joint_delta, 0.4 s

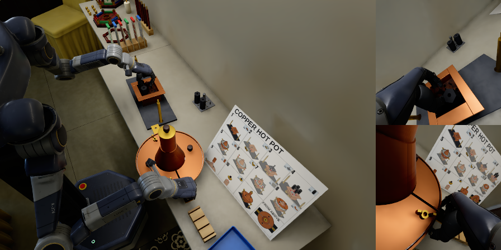R joints 104 45 -104 105 39 -53 8, 426 -353 829, 2 0 -100, 100 0 2, 37, tips 15 11 124, 15 83 126, 7 43 74, -10 40 66, -22 39 60. L joints 73 39 -86 112 24 -76 28, 471 236 890, 0 0 -100, -100 0 0, 21, tips 15 -29 124, 23 -65 125, 6 -65 125, -10 -40 67, -22 -39 59. Torso joints 599. Base. Camera 287 -706 1741, 25 57 -79, 91 -41 -1

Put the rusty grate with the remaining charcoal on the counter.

R500500500500500500500499t500500500i500500500m500500500l501500500 L502498497498497503499493t500496500i500504500m500504500r500500500l500500500 B500500500
